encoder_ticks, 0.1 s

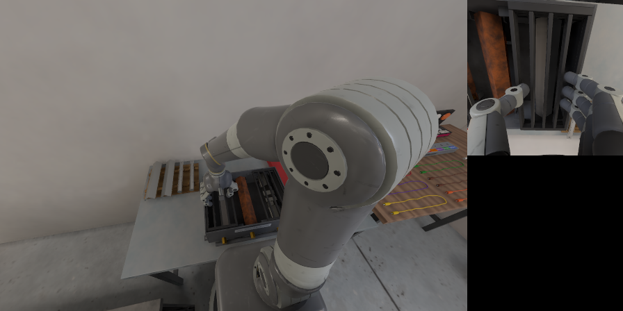R joints -4 3 19 134 -13 49 -80, 390 142 151, 1 2 -100, 0 100 2, 65, tips 0 -43 175, 30 45 178, 0 45 178, -30 45 178. Torso joints 743. Base. Camera 20 143 789, 68 -12 -72, -18 -98 0
2005,2081,2267,3576,1902,2606,1142,65,0,-43,175,30,45,178,0,45,178,-30,45,178,743,0,0,2048

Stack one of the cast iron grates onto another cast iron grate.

2027,2046,2249,3577,1907,2646,1079,65,0,-45,175,30,44,178,0,44,178,-30,44,178,743,0,0,2048
